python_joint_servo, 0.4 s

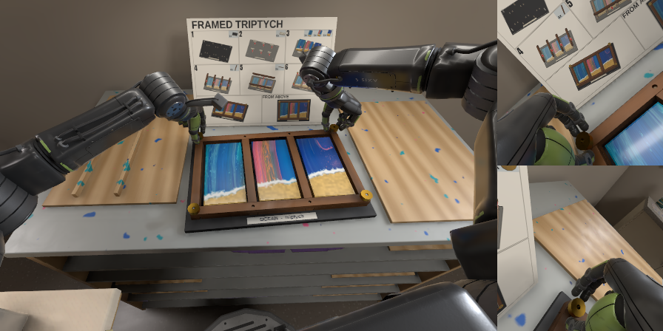R joints 103 45 -118 83 -108 96 -51, 531 -398 55, 0 0 -100, -3 -100 0, 28, tips 14 25 124, 24 68 126, 6 68 126, -10 40 62, -22 39 57. L joints 78 15 -79 79 50 -69 49, 598 -15 55, 0 0 -100, -95 30 0, 26, tips 15 -27 124, 24 -67 125, 6 -67 125, -10 -39 62, -21 -39 56. Torso joints 380. Base. Head -16 50. Camera 99 -22 495, 62 -17 -77, -27 -96 0
right.servo_j([1.805, 0.794, -2.062, 1.454, -1.877, 1.670, -0.897])
right.gripper.move(0.028)
right.move_thumb(0.014, 0.025, 0.124)
right.move_index(0.024, 0.068, 0.126)
right.move_middle(0.006, 0.068, 0.126)
right.move_ring(-0.010, 0.040, 0.062)
right.move_little(-0.022, 0.039, 0.057)
left.servo_j([1.360, 0.257, -1.372, 1.374, 0.869, -1.212, 0.847])
left.gripper.move(0.026)
left.move_thumb(0.015, -0.027, 0.124)
left.move_index(0.024, -0.067, 0.125)
left.move_middle(0.006, -0.067, 0.125)
left.move_ring(-0.010, -0.039, 0.062)
left.move_little(-0.021, -0.039, 0.056)
torso.move(0.380)
base.move(0.000, 0.000, 0.000)
head.move(-0.272, 0.871)

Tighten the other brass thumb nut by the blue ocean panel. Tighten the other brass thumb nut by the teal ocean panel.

right.servo_j([1.889, 1.058, -2.116, 1.758, -2.140, 1.253, -1.516])
right.gripper.move(0.020)
right.move_thumb(0.015, 0.029, 0.124)
right.move_index(0.023, 0.065, 0.125)
right.move_middle(0.006, 0.066, 0.125)
right.move_ring(-0.010, 0.040, 0.066)
right.move_little(-0.021, 0.039, 0.059)
left.servo_j([1.397, -0.001, -1.419, 1.144, 0.693, -1.672, 1.607])
left.gripper.move(0.023)
left.move_thumb(0.015, -0.028, 0.124)
left.move_index(0.023, -0.066, 0.126)
left.move_ring(-0.010, -0.040, 0.066)
left.move_little(-0.021, -0.039, 0.060)
head.move(-0.270, 0.871)
